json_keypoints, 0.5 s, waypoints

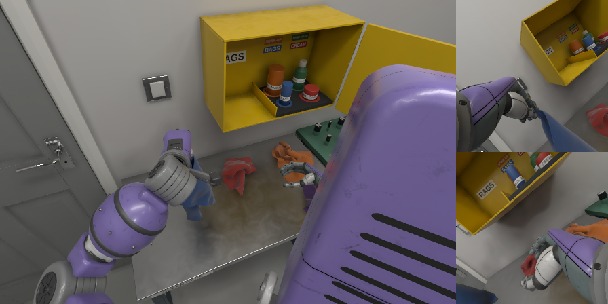R 515 -293 160, 36 88 -31, 93 -38 0, 50, tips 15 14 124, 21 79 125, 4 79 125, -12 80 122. L 554 40 362, 49 -13 -86, -84 22 -50, 0, tips 14 -45 125, 22 -52 126, 4 -45 125, -13 -47 122. Base. Camera 89 118 824, 65 -28 -70, -38 -92 2
{"right": {"points": [472.2, -399.1, 197.5, 482.6, -280.2, 160.3, 547.5, -306.5, 160.3], "thumb": [14.9, 14.3, 124.3], "index": [21.2, 79.3, 125.3], "middle": [4.3, 79.2, 125.1], "ring": [-12.4, 80.2, 122.0]}, "left": {"points": [496.1, 54.9, 466.1, 546.0, 41.9, 357.3, 562.8, 37.4, 367.3], "thumb": [13.5, -44.7, 124.8], "index": [22.3, -52.2, 126.3], "middle": [3.6, -45.0, 124.6], "ring": [-12.9, -47.4, 122.0]}, "base": [0.0, 0.0, 0.000]}

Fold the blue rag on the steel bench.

{"right": {"points": [472.2, -399.1, 197.5, 482.3, -280.1, 160.3, 547.7, -306.6, 160.3], "thumb": [15.1, 13.8, 124.3], "index": [21.2, 79.5, 125.3], "middle": [4.3, 79.4, 125.2], "ring": [-12.4, 80.0, 122.0]}, "left": {"points": [496.1, 55.0, 466.1, 546.0, 41.9, 357.3, 562.7, 37.5, 367.4], "thumb": [20.5, -86.3, 100.8], "index": [17.8, -24.8, 112.1], "middle": [5.7, -34.6, 118.2], "ring": [-12.9, -47.7, 122.0]}}
